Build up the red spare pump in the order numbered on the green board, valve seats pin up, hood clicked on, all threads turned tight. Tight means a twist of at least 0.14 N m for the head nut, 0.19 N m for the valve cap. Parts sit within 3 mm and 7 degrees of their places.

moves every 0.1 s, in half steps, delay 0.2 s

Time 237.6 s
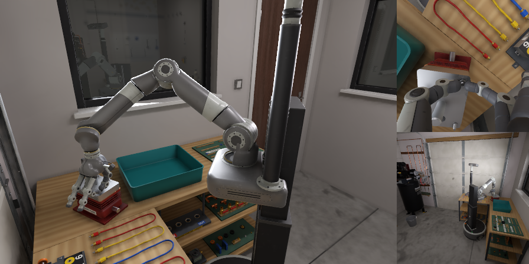C522 R391656457500600500463500407005t500484659i530623658m500513660r470623658e469533485

Ri500492506r500492506
R500500500500508500500i500492506r500492506
R500500500500540500500i500492505r500492505e500500497
R500500500500572500500i500492505r500492505
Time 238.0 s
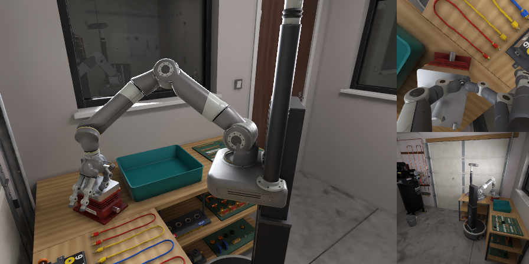C522 R391656457500600500462500407005t500484659i530613666m500513660r470614666e469533485

R500500500500586500500i500492505r500492505
R499500501500590500500i500492505r500492505
R499500501500590500500
R499500501500582500500t500505497i500497501m500492496r500497501
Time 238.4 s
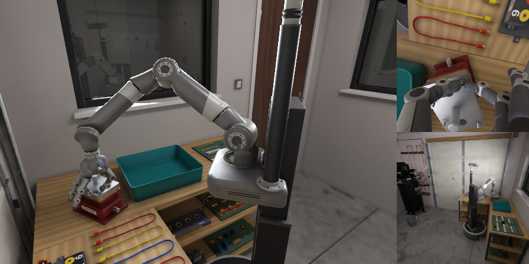C522 R391656457500600500419500441005t500484659i530604672m500513660r470604672e469532482

R500500500500548500500t500502499i500502499m500497499r500502499
R500500500500508500500t500499500i500504498m500501500r500504498
R500500500500462500500t500498500i500504498m500502500r500504498
R500500500500426500500t500496500m500504500
